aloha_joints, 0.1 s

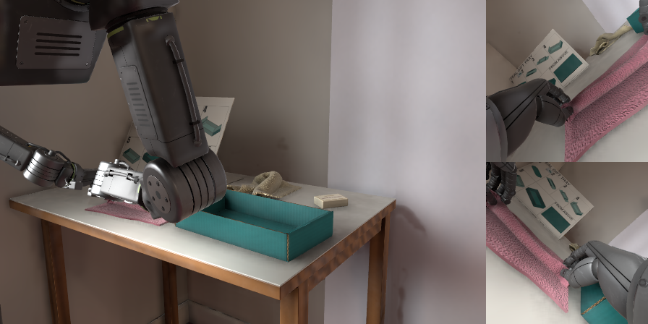R joints 10 14 -73 95 -51 -65 84, 394 46 764, 46 6 -88, 88 11 47, 0, tips 14 41 101, 18 52 106, 3 50 106, -11 43 103, -23 44 91. L joints 13 58 -74 109 -49 -53 111, 407 233 763, 46 -2 -89, -88 5 -46, 0, tips 15 -42 100, 18 -54 106, 2 -50 104, -10 -45 102, -23 -47 91. Torso joints 768. Base. Camera -332 -656 1082, 82 53 -20, 54 -84 -1
[0.219, 1.014, -1.285, 1.909, -0.864, -0.919, 1.940, 0.00, 0.015, -0.042, 0.100, 0.018, -0.054, 0.106, 0.002, -0.050, 0.104, -0.010, -0.045, 0.102, -0.023, -0.047, 0.091, 0.171, 0.248, -1.269, 1.664, -0.891, -1.130, 1.458, 0.00, 0.014, 0.041, 0.101, 0.018, 0.052, 0.106, 0.003, 0.050, 0.106, -0.011, 0.043, 0.103, -0.023, 0.044, 0.091, 0.768, 0.000, 0.000, 0.000]

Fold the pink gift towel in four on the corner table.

[0.229, 1.011, -1.281, 1.902, -0.846, -0.907, 1.932, 0.00, 0.019, -0.068, 0.081, 0.016, -0.027, 0.094, 0.004, -0.039, 0.099, -0.010, -0.045, 0.102, -0.023, -0.047, 0.091, 0.179, 0.246, -1.261, 1.658, -0.877, -1.122, 1.451, 0.00, 0.018, 0.069, 0.080, 0.016, 0.025, 0.093, 0.004, 0.035, 0.099, -0.011, 0.042, 0.103, -0.023, 0.045, 0.091, 0.768, 0.000, 0.000, 0.000]
